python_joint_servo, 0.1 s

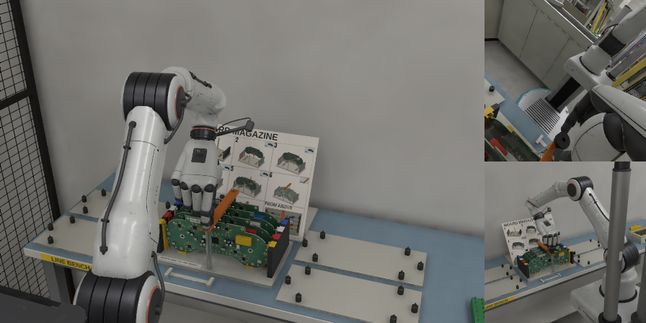R joints -10 38 78 -45 126 134, 559 67 164, 0 0 -100, -98 -21 0, 17, tips 20 39 176, 22 93 178, 10 61 92, -14 58 82, -31 59 74. Torso joints 557. Base. Camera -508 -430 920, 83 31 -45, 35 -94 -1
arm.servo_j([-0.182, 0.667, 1.363, -0.790, 2.195, 2.343])
arm.gripper.move(0.017)
arm.move_thumb(0.020, 0.039, 0.176)
arm.move_index(0.022, 0.093, 0.178)
arm.move_middle(0.010, 0.061, 0.092)
arm.move_ring(-0.014, 0.058, 0.082)
arm.move_little(-0.031, 0.059, 0.074)
torso.move(0.557)
base.move(0.000, 0.000, 0.000)

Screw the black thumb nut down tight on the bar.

arm.servo_j([-0.275, 0.610, 1.459, -0.940, 2.082, 2.096])
arm.gripper.move(0.020)
arm.move_thumb(0.021, 0.037, 0.176)
arm.move_index(0.022, 0.096, 0.178)
arm.move_middle(0.009, 0.062, 0.097)
arm.move_ring(-0.014, 0.057, 0.088)
arm.move_little(-0.031, 0.057, 0.078)
